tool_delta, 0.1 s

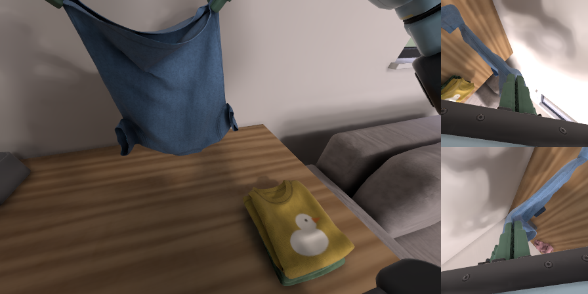R -9 -44 379, -74 63 24, 52 76 -39, 2. L -252 -44 315, 49 63 60, 24 -76 61, 2. Base. Head -16 38. Camera 1164, 0 62 78, 100 0 0

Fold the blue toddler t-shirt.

R480517486495496507499 L478485487505495493499 B500500500
